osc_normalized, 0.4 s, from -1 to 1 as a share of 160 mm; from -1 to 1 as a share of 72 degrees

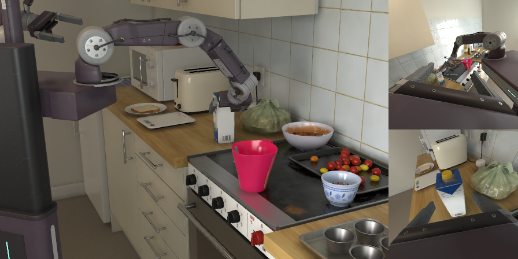R 522 -447 141, 71 46 -54, 54 -84 0, 110. L 348 94 442, -3 -99 -15, -90 9 -43, 110. Camera -1233 -1008 636, 89 35 -30, 36 -93 -2

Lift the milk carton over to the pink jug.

[0.258, 0.159, -0.190, 0.002, 0.002, 0.004, -0.53, 0.002, 0.001, 0.001, 0.000, 0.000, 0.000, -1.00]
